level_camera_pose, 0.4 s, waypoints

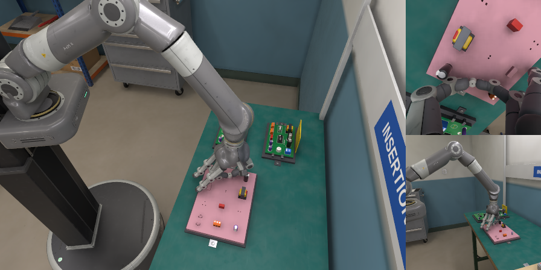R 60 785 538, -4 100 -1, -97 -5 -24, 12, tips 0 -20 157, 30 118 163, 0 14 159, -30 114 166. Camera 811, -3 73 69, 100 4 0
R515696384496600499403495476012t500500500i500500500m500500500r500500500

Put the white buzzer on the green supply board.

R515693384496600499403495476000t500506497i500487509m500492496r500495503
